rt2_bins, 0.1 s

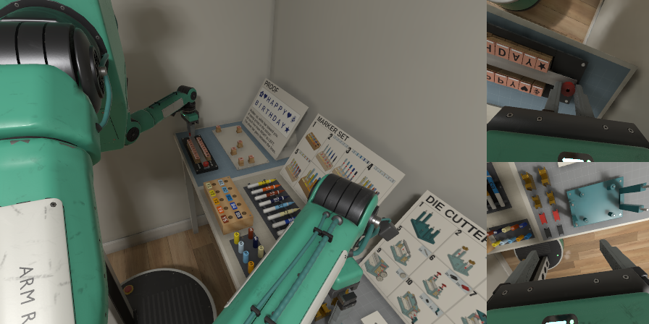R 405 -424 267, 0 0 -100, 0 -100 0, 110. L 354 590 40, 0 0 -100, -23 97 0, 24. Base. Camera 187 -626 740, 28 76 -59, 94 -34 1

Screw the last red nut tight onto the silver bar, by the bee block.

0 128 128 128 128 128 128 0 128 128 127 128 128 128 255 128 128 128
